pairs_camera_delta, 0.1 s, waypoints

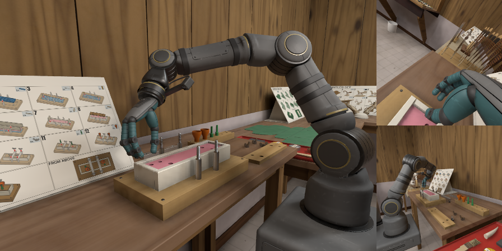R -87 51 448, 19 98 0, -68 14 -72, 24, tips 13 21 104, 20 58 106, 5 58 106. Base. Camera 238, -1 -98 -18

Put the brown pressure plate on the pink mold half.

position x=-1 y=+0 z=+0 rotation rx=-0.1 ry=-0.9 rz=-0.2 grip=+1 thumb thumb_x=+0 thumb_y=+0 thumb_z=+0 index index_x=+0 index_y=+0 index_z=+0 middle middle_x=+0 middle_y=+0 middle_z=+0 | base forward=-36 left=+0 turn_left=+0.0
